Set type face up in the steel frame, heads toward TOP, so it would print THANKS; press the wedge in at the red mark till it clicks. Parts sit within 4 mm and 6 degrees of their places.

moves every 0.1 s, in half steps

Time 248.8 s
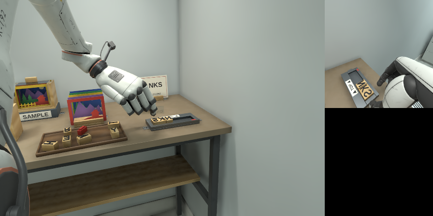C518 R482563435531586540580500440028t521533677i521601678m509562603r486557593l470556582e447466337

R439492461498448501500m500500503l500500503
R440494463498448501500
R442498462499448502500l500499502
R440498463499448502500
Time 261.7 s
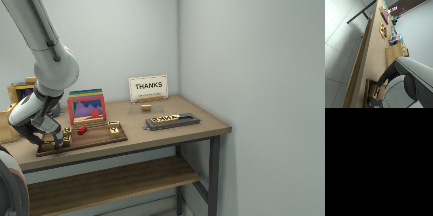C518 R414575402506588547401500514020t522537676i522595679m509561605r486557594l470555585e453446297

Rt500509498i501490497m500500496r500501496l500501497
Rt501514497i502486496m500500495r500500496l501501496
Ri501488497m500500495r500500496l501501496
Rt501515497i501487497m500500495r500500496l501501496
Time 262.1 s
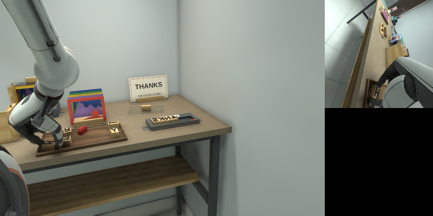C518 R414575402506588547401500514019t522538676i522594678m509562600r486557589l470556580e453446297

Rm500500496r500500496
R502498499m500500496r500501496l500501497
Rm500500496r500501496l500501497
hold
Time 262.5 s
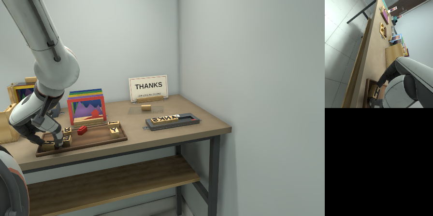C518 R414575402506588547401500514018t522538676i521594678m509562594r486558584l470558576e453446297

Rm500500496r500501496l500501497
R502490499
R502474499m500501497r499501497l500501497
R514462505499504498500
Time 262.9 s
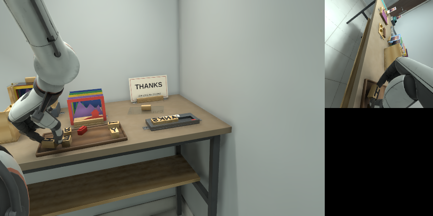C518 R414572402506588547401500514019t522538676i521594678m509562591r486558581l469559573e454446295

R538462517499512498500m500502498r499502498
R564468530499520498500
R585476539497528497500
R595482544496532495500
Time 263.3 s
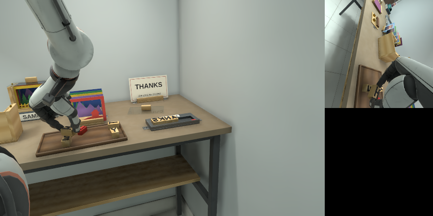C518 R429565409515589543405502530020t522538676i521594678m509564589r485560580l469559572e455445292

R598484548498532494500
R598486548498532494500
R598490546499532496500
R600494547498534494500
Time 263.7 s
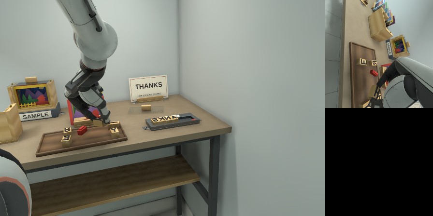C518 R451563419527589537415504552020t522538676i521594678m509564589r485560579l469559572e457446295

R598496548498532494500
R596498548498532494500
R600500547498532494500
R598500546498532494500
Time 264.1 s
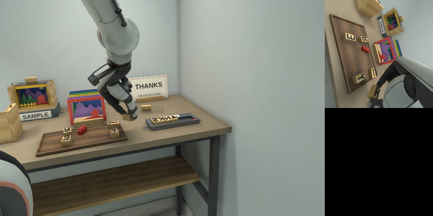C518 R473563429537589527430508571020t522538676i521594678m509564589r485560579l469559572e460448304

R598500548498534494500
R596502548498532494500
R599504550498532494500
R603504548497532497500
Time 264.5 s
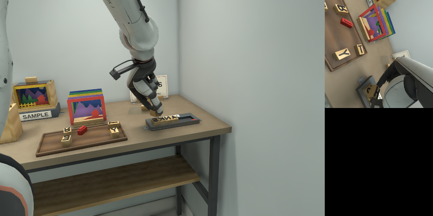C518 R495564440544589514449512585019t522538676i521594678m509564589r485560579l469559572e464452315

R598506548497532497500
R593506543498530494500
R574506536499524496500
R555508526501516496500
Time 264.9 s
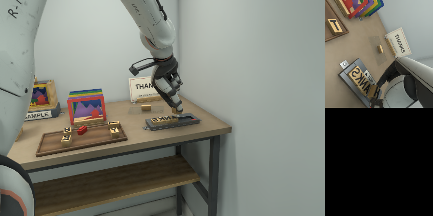C518 R514565448546589502468514594019t522538676i521594678m509564589r485560579l469559572e470459326

R531516514501510496500
R512516505
hold
hold
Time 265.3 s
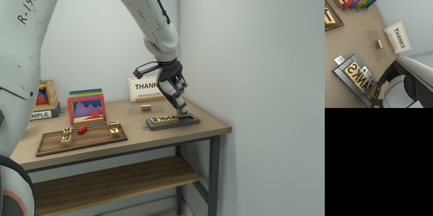C518 R517567450547588501471514594019t522538676i521594678m509564589r485560579l469559572e472462329

Rt500514496r500502500
hold
hold
hold
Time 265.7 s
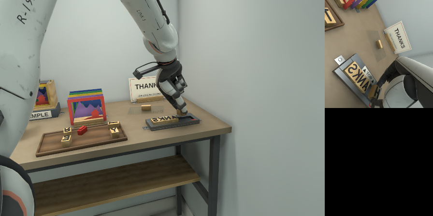C518 R517568450548588502470514594019t521538676i521594678m509564589r486561580l469559572e472461329

R498498499
hold
hold
hold
R497508497502500501500
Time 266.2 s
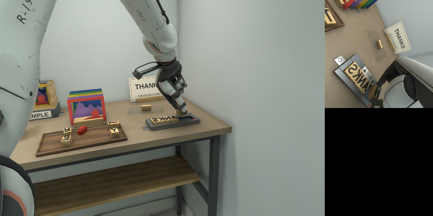C518 R516568450548588502470514594019t521538676i521594678m509564589r486561580l469559572e471461329

R497516497
R497518497502500501500
R498514501
R499510502
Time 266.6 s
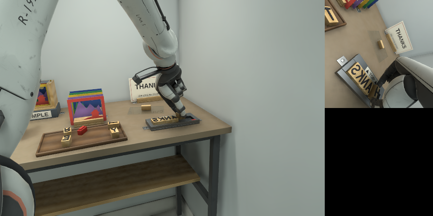C518 R516571450547588503470513595019t521538676i521594678m509564589r486561580l469559572e472462330

R497506503
R496502501509500502500
R496502495516500504500
R493502491516498506500
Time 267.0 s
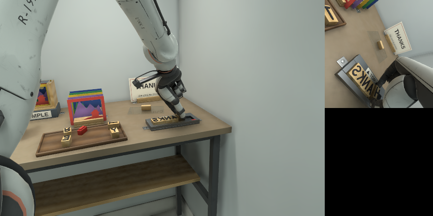C518 R515573450545589508470507595020t521538676i521594678m509564589r486561580l469559572e472461329

R495500491516500506500t501514497
R500498492511502503500t500507499i501494499
R500500494t500499500i501500500
Ri500501500
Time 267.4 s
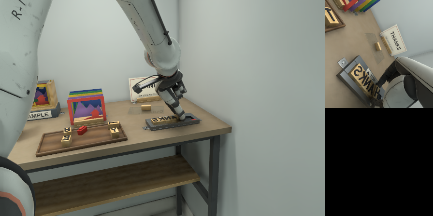C518 R515573449544589514471499596021t521537676i521594678m509564589r486561580l469559572e472460327

R499498498t500498500i500501500
Rt500498500i500502500
Rt500497500i500503500
hold
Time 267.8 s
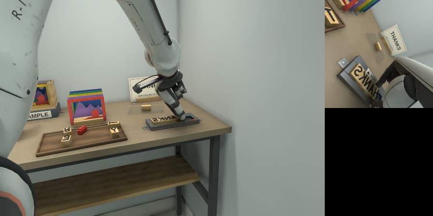C518 R515573449543589514471499596025t520534676i521597678m509564589r486561580l469559572e472460327

Ri500503500m500498506r500497504l501498504
Rt501499500m500499508r500498504l500498504
Rm500499508r500497509l501497508
Rm500500505r500499506
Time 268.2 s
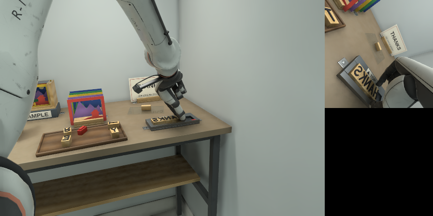C518 R515573449543589514471499596027t521533676i521600678m509563596r486559585l469557577e472460327

R499488498502500499500t500498500i500502500m500500503r500499504l501500505
R497472497504500499500m500500503r500500503l501500502
R486464495501492498500m500500503r500500503l500500503
R471470493495482497500m500500503r500500503
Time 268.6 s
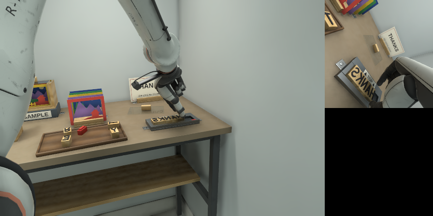C518 R513568449544588516468498595029t521531676i521602678m509562600r486558590l470556582e471458324

R454476492488470495500m500500503r500500503l500500502
R439476490486460494500m500500503r500499502
R430480486484454496500m500500503
R427484485483450498500
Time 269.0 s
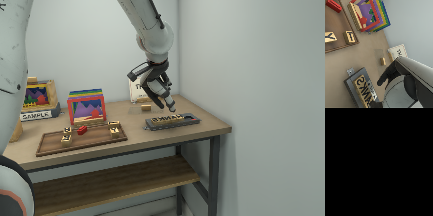C518 R501564447543588520444509582030t521531676i521602678m509562604r486557593l469556584e469456321

R423488484485444500500
R423492484488444501500
R423496484489444505500
R425498485489442507500
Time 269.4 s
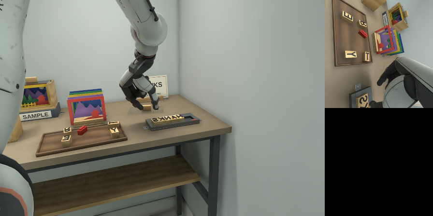C518 R484562444534590528415516551030t521531676i521602678m509562605r486557593l469556584e467456322

R425500483492442510500
R427504485495444514500
R430506486498446515500
R434508487500450516500
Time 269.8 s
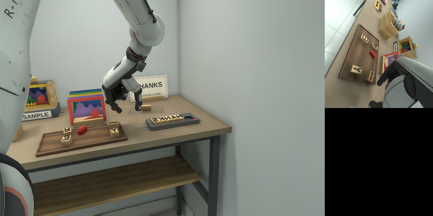C518 R467563441514592536401511510030t521531676i521602678m509562605r486557593l469556584e468459327

R445510488500458516500
R456510491500468515500
R471512493499478513500
R484518496498488509500
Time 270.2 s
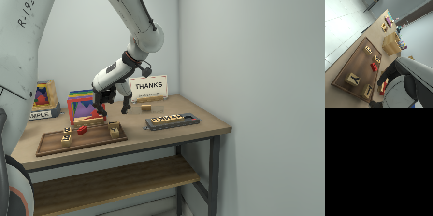C518 R456566440496592538401502485030t521531676i521602678m509562605r486557593l469556584e468463333

R495516497
R497506497498498501500
hold
hold
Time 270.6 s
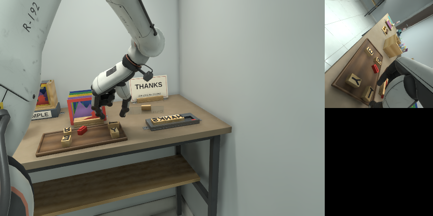C518 R455568439494593537402500482030t521531676i521602678m509562605r486557593l469556584e469465335

R502500499
hold
hold
R504498499
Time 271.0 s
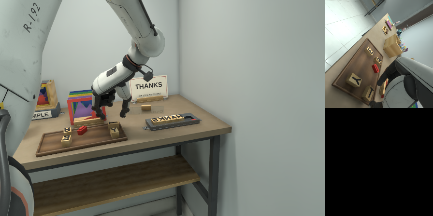C518 R455568440494593537402500482030t521531676i521602678m509562605r486557593l469556584e469465335

hold
hold
hold
R497512497
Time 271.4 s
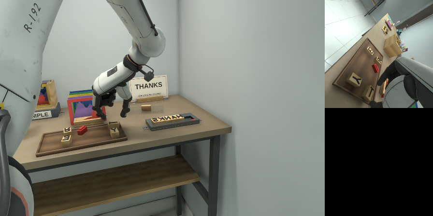C518 R455568440494593537402500482030t521531676i521602678m509562605r486557593l469556584e469465335

R497526497
R497528497
R499518498t500502501i500497500
R499512498t500504501i500495500
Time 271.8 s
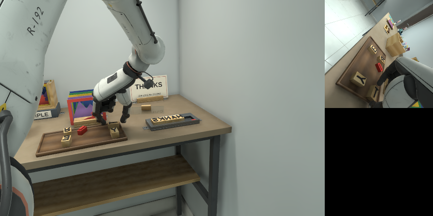C518 R455574439494593537402500482028t521532677i522601678m509562605r486557593l469556584e469466337

R501510498t500504500i500495500
Rt500506500i500495500
R499500498t500506500i500495500
Ri500494500
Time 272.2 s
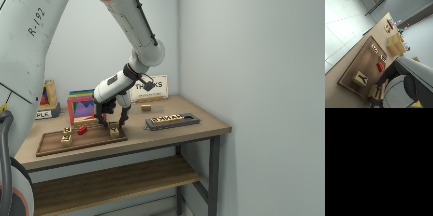C518 R455575439494593537402500482020t521537677i522596679m509562605r486557593l469556584e469467337

Rt500501499i500498499
Rt501506498i501493498m500500499r500500499l501500499
Rt501512497i501488497m500499495r500500496l501501496
Rt501516496i501486496
Rm500500495r500500496l501501496
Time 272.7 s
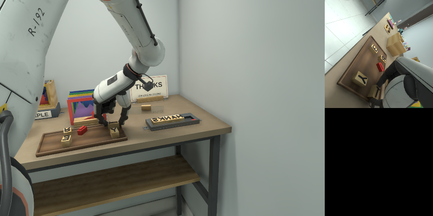C518 R455575439494593537402500482018t521538676i521594678m509561601r486557590l470557581e469467337

Ri502486497m500500495r500500496l501501497
Rr500500496l501501497
Rm500500496r500501496l500501497
R499496496t501514497i502485496m500500496r500501496l500501497
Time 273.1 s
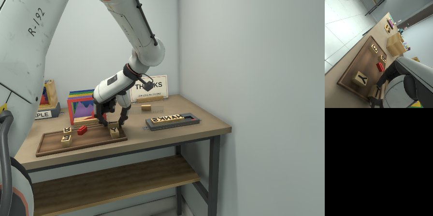C518 R455575439494593537402500482018t521539676i522595678m510562596r486557586l470558577e469467337

hold
Rm500500496r499501496l500501497
hold
Rm500501497r499501497l500501497
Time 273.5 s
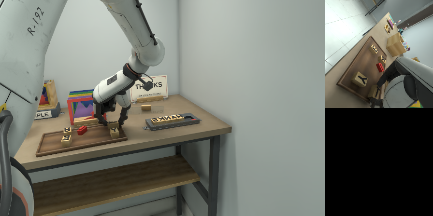C518 R454575439494593537402500482018t521538676i521594678m510562591r486558581l469559574e469467337

R502490499m500502498r500502498
R502474499
R508462500500506500500
R523460502500518500500
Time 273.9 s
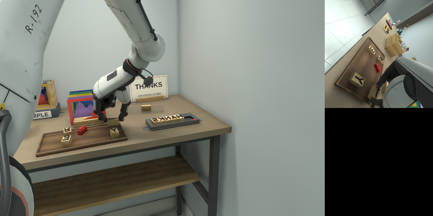C518 R455570439494593537401500484019t521538676i521594678m510564589r486560579l469560572e469465335

R545464506501530498500
R563472510501540496500
R574480511498548494500
R580482513498554494500
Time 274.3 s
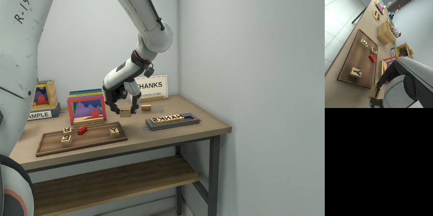C518 R468564442507593536401503512019t521538676i521594678m510564589r486560579l469560572e470461329

R587486515500556494500
R587490515500556494500
R590496517498556492500
R590498517498558492500
